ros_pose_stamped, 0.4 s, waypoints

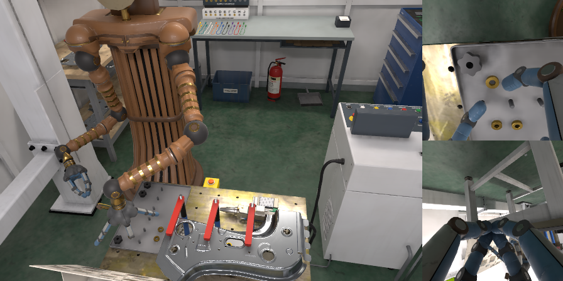R 467 -280 -6, 58 58 -58, -7 74 67, 6, tips 0 -14 178, 11 -2 179, 1 11 178, -10 -1 179. L 721 70 52, 0 0 -100, -79 -61 0, 42, tips 0 33 164, 144 0 160, 0 -29 163, -145 0 158. Base. Camera 1513 615 1233, -78 -12 -62, -12 99 -5
right_pose: {position: {x: 0.4667, y: -0.2800, z: -0.0062}, orientation: {x: 0.079, y: 0.884, z: 0.353, w: 0.296}}
right_gripper: {position: 0.0061}
right_thumb: {thumb_x: 0.0000, thumb_y: -0.0143, thumb_z: 0.1781}
right_index: {index_x: 0.0112, index_y: -0.0021, index_z: 0.1786}
right_middle: {middle_x: 0.0008, middle_y: 0.0114, middle_z: 0.1785}
right_ring: {ring_x: -0.0104, ring_y: -0.0007, ring_z: 0.1790}
left_pose: {position: {x: 0.7209, y: 0.0696, z: 0.0523}, orientation: {x: 0.897, y: -0.442, z: 0.000, w: 0.001}}
left_gripper: {position: 0.0423}
left_thumb: {thumb_x: 0.0000, thumb_y: 0.0331, thumb_z: 0.1640}
left_index: {index_x: 0.1436, index_y: 0.0000, index_z: 0.1597}
left_middle: {middle_x: -0.0001, middle_y: -0.0287, middle_z: 0.1626}
left_ring: {ring_x: -0.1453, ring_y: 0.0003, ring_z: 0.1583}
base: {forward: 0.0000, left: 0.0000, turn_left: 0.000}

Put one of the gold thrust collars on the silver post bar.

right_pose: {position: {x: 0.4668, y: -0.2802, z: -0.0063}, orientation: {x: 0.079, y: 0.884, z: 0.353, w: 0.296}}
right_gripper: {position: 0.0000}
right_thumb: {thumb_x: 0.0000, thumb_y: -0.0121, thumb_z: 0.1769}
right_index: {index_x: 0.0075, index_y: -0.0023, index_z: 0.1768}
right_middle: {middle_x: 0.0007, middle_y: 0.0077, middle_z: 0.1765}
right_ring: {ring_x: -0.0062, ring_y: 0.0000, ring_z: 0.1766}
left_pose: {position: {x: 0.7209, y: 0.0702, z: 0.0445}, orientation: {x: 0.897, y: -0.442, z: 0.000, w: 0.001}}
left_gripper: {position: 0.0391}
left_thumb: {thumb_x: 0.0000, thumb_y: 0.0289, thumb_z: 0.1632}
left_index: {index_x: 0.1473, index_y: 0.0000, index_z: 0.1571}
left_middle: {middle_x: -0.0001, middle_y: -0.0298, middle_z: 0.1627}
left_ring: {ring_x: -0.1458, ring_y: 0.0003, ring_z: 0.1572}
base: {forward: 0.0000, left: 0.0001, turn_left: 0.000}
